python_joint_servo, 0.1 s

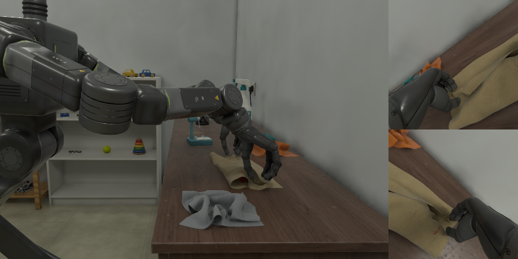R joints 70 32 -73 75 47 -59 41, 639 -170 841, 0 0 -100, 99 12 0, 23, tips 15 28 124, 21 65 126, 4 66 125, -13 65 122, -27 67 110. L joints 58 15 -55 79 21 -81 54, 610 73 840, 0 0 -100, -99 -12 0, 22, tips 15 -28 124, 21 -66 126, 4 -65 125, -13 -66 121, -27 -68 110. Torso joints 276. Base. Camera 429 -964 1108, 5 98 -18, 100 -4 1
right.servo_j([1.229, 0.556, -1.282, 1.316, 0.823, -1.038, 0.712])
right.gripper.move(0.023)
right.move_thumb(0.015, 0.028, 0.124)
right.move_index(0.021, 0.065, 0.126)
right.move_middle(0.004, 0.066, 0.125)
right.move_ring(-0.013, 0.065, 0.122)
right.move_little(-0.027, 0.067, 0.110)
left.servo_j([1.012, 0.255, -0.965, 1.373, 0.367, -1.420, 0.945])
left.gripper.move(0.022)
left.move_thumb(0.015, -0.028, 0.124)
left.move_index(0.021, -0.066, 0.126)
left.move_middle(0.004, -0.065, 0.125)
left.move_ring(-0.013, -0.066, 0.121)
left.move_little(-0.027, -0.068, 0.110)
torso.move(0.276)
base.move(0.000, 0.000, 0.000)

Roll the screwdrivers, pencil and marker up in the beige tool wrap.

right.servo_j([1.230, 0.595, -1.271, 1.410, 0.773, -1.058, 0.775])
right.move_index(0.021, 0.066, 0.126)
right.move_middle(0.004, 0.065, 0.126)
right.move_ring(-0.013, 0.066, 0.122)
right.move_little(-0.028, 0.067, 0.110)
left.servo_j([1.015, 0.284, -0.965, 1.453, 0.353, -1.444, 0.956])
left.move_thumb(0.015, -0.027, 0.124)
left.move_ring(-0.012, -0.066, 0.122)
left.move_little(-0.028, -0.068, 0.110)
